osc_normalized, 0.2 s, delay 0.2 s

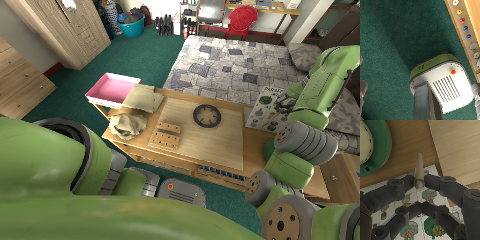R 584 -376 309, 0 0 -100, 30 95 0, 6, tips 18 -11 146, 18 11 146, -18 7 146, -18 -3 146. L 84 527 49, 0 0 -100, 87 -50 0, 126, tips 18 74 147, 18 -74 147, -18 -74 147, -18 74 147. Base. Camera 100 18 785, 51 14 -85, 26 -97 0

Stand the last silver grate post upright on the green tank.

[0.000, -0.287, -0.013, 0.004, 0.000, -0.010, 1.00, 0.000, 0.000, 0.000, 0.000, 0.000, 0.000, 0.000, 0.000, 0.000, 0.000, 0.000, 0.000, 0.000, -0.003, 0.002, 0.000, 0.000, 0.000, -1.00, 0.000, 0.000, 0.000, 0.000, 0.000, 0.000, 0.000, 0.000, 0.000, 0.000, 0.000, 0.000, 0.000, 0.000, 0.000]
